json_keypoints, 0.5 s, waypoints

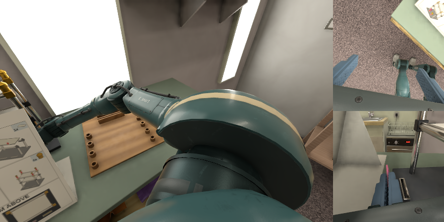R 653 -20 70, 36 91 -22, 93 -32 21, 3. L 415 339 191, 0 0 -100, 0 -100 0, 110. Base. Head -64 38. Camera 67 -77 463, 34 -71 -62, -90 -44 0
{"right": {"points": [609.7, -128.6, 96.3, 642.3, -16.3, 67.4, 663.6, -23.6, 72.1]}, "left": {"points": [415.1, 339.4, 310.7, 415.2, 274.3, 190.7, 415.1, 404.3, 190.6]}, "base": [0.0, 0.0, 0.000], "head": [-1.117, 0.669]}

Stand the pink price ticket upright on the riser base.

{"right": {"points": [615.1, -125.5, 96.4, 647.4, -13.0, 67.4, 670.0, -20.8, 72.4]}, "left": {"points": [415.0, 339.2, 310.4, 415.0, 274.2, 190.5, 415.0, 404.2, 190.4]}, "base": [0.0, 0.1, 0.000]}
